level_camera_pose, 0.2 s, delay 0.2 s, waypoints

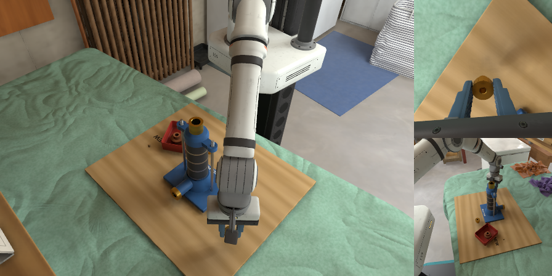R 57 678 356, 0 100 0, -100 0 3, 28. Camera 1538, 0 71 70, 100 0 0
R514669339500600500400500503028

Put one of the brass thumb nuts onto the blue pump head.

R512650343500600500423500436000
